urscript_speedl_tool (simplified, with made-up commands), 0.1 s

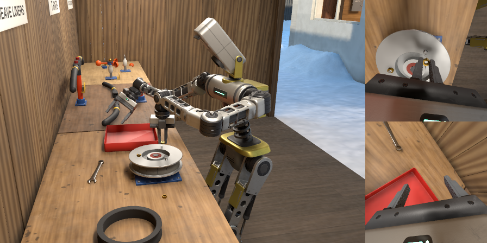R -349 583 1723, -60 71 -37, -80 -54 26, 88. L -89 619 1476, -1 100 1, 100 1 0, 16. Base. Camera 753, 0 33 94, 100 0 0

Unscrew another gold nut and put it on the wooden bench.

right: speedl(in_tool([0.000, 0.000, 0.000, 0.00, 0.00, 0.00]), a=5)
right: rq_move(51)
left: speedl(in_tool([-0.198, 0.104, -0.008, 0.00, 0.00, 1.52]), a=5)
left: rq_move(236)
set_base([0.000, 0.000, 0.00])
